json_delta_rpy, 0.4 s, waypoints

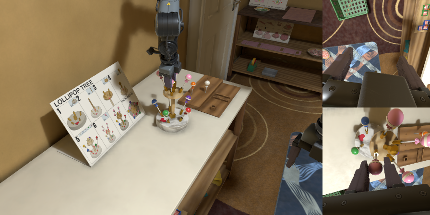R 414 -334 266, -29 -19 -94, -88 -35 34, 32. L 534 285 308, 0 0 -100, 0 -100 0, 94. Base. Camera 1113 354 814, -56 -60 -57, -73 68 1

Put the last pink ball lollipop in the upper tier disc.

{"right": {"position": {"x": 19.5, "y": 12.7, "z": 75.6}, "grip": 0.42}, "left": {"position": {"x": 0.0, "y": -0.1, "z": 0.1}}}
